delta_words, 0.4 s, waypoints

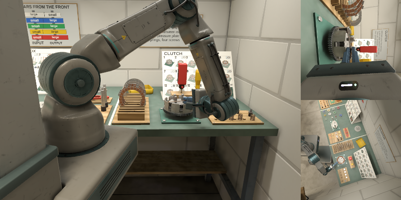R 157 279 856, -41 18 90, -7 -98 16, 6. Base. Camera 1155, 0 31 95, 100 -1 0

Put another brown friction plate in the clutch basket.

R right 9 up 8 near 19 tipnear 10 tipright 4 open 12 B500500500
